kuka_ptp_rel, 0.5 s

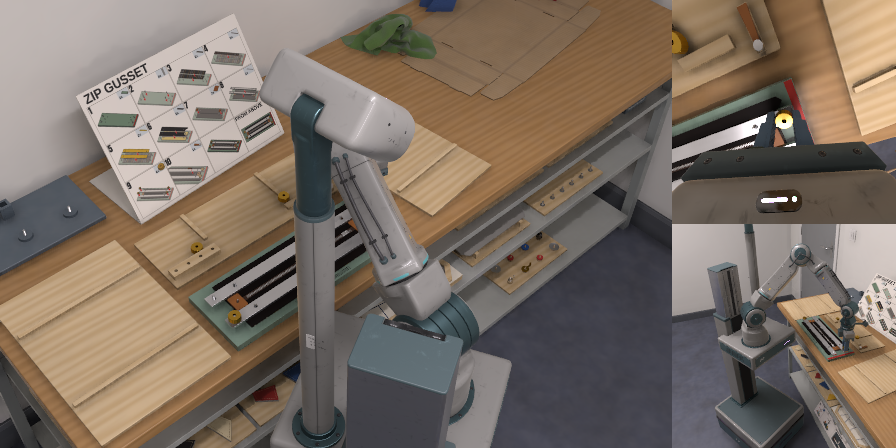R joints -64 40 -42 108 37 45 138, 471 265 48, 1 0 -100, 70 -72 1, 23. Torso joints 473. Base. Camera -816 -140 1379, 65 23 -72, 34 -94 0

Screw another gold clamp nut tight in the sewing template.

PTP_REL {A1 11.04, A2 -4.50, A3 15.25, A4 0.30, A5 -13.50, A6 -4.29, A7 -49.97}
GRIP(34.5)
